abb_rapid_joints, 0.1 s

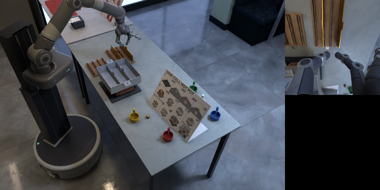R joints -76 45 -4 83 -13 54 -2, 260 637 997, 6 10 -99, 49 86 11, 14, tips 0 -20 176, 30 125 156, 0 18 178, -30 124 157. Torso joints 844. Base. Camera 1242 -776 2199, -34 60 -73, 87 50 0
MoveAbsJ [-75.6,44.5,-3.5,82.7,-13.1,54.3,-2.2], vmax, fine, tool0;
g_MoveTo 14.0;
Set_thumb [0.0,-19.6,175.8];
Set_index [30.3,125.2,156.4];
Set_middle [0.0,17.7,178.3];
Set_ring [-30.3,124.4,156.9];
Set_torso [843.6];
Set_base [0.0,0.0,0.0];

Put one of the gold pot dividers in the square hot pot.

MoveAbsJ [-79.1,51.6,-3.7,71.4,-14.8,59.3,0.2], vmax, fine, tool0;
g_MoveTo 14.5;
Set_thumb [0.0,-20.2,175.8];
Set_index [30.3,125.4,156.0];
Set_middle [0.0,17.8,178.3];
Set_ring [-30.3,123.7,157.5];
